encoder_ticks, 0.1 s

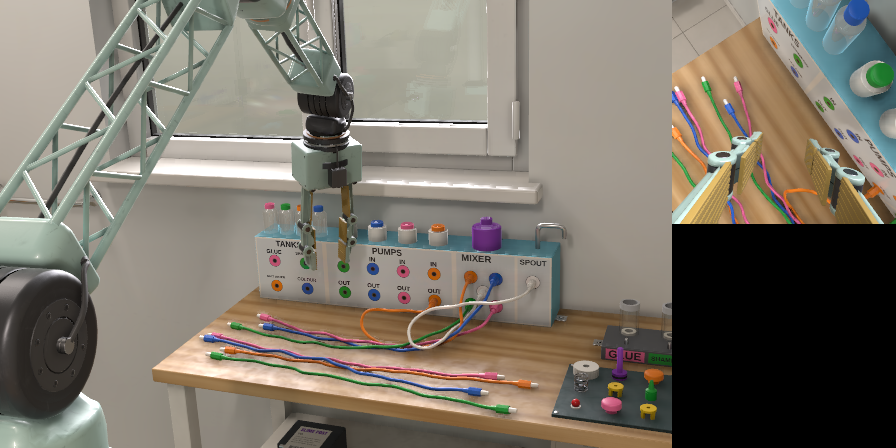R joints -4 56 73 8 45 -48, 1026 96 162, 12 10 -99, 73 -68 1, 60. Torso joints 153. Camera -576 -621 761, 88 38 -29, 38 -92 -6
2006,2680,2874,2137,2560,1497,60,153

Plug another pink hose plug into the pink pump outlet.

1987,2687,2876,2160,2567,1393,60,153
